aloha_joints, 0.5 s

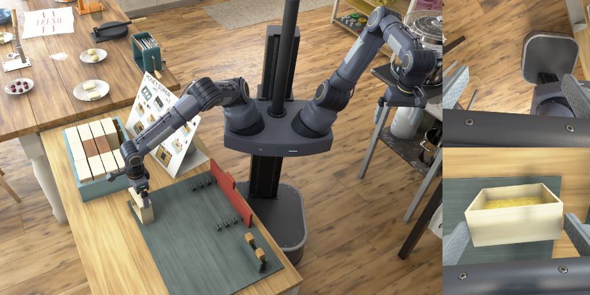R joints 6 52 -61 76 33 59 -5, 445 -538 124, -3 -2 -100, -83 -56 4, 110. L joints 0 -1 0 84 -20 97 -2, 363 330 455, 0 0 -100, 0 -100 0, 110. Torso joints 574. Base. Camera 1408 -217 1314, -72 -1 -70, -4 100 2
[-0.003, -0.026, -0.001, 1.471, -0.352, 1.691, -0.041, 1.00, 0.101, 0.915, -1.059, 1.322, 0.582, 1.025, -0.092, 1.00, 0.574, 0.000, 0.000, 0.000]

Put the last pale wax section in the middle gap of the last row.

[-0.003, -0.026, -0.001, 1.470, -0.352, 1.691, -0.041, 1.00, 0.122, 0.897, -1.034, 1.336, 0.605, 1.006, -0.124, 0.89, 0.574, 0.000, 0.000, 0.000]
